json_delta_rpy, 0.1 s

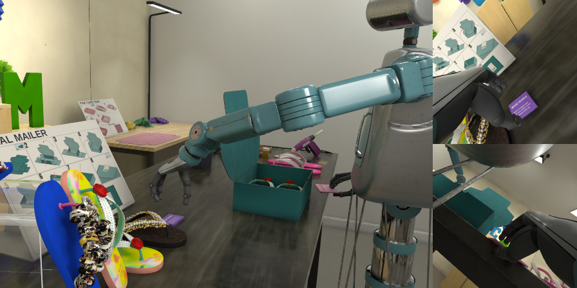R 202 -226 906, 86 27 -44, 42 13 90, 17, tips 16 31 124, 21 63 125, 4 64 125. L 627 317 971, 0 0 -100, -100 2 0, 70, tips 15 -4 124, 21 -90 126, 4 -89 125. Base. Camera 156 1267 1337, 33 -92 -19, -94 -35 4

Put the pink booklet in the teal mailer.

{"right": {"position": {"x": -0.5, "y": -0.3, "z": -0.4}, "grip": 0.10, "thumb": {"thumb_x": -0.5, "thumb_y": 1.1, "thumb_z": 0.0}, "index": {"index_x": 0.0, "index_y": -1.2, "index_z": 0.0}, "middle": {"middle_x": 0.0, "middle_y": -1.0, "middle_z": 0.0}}}
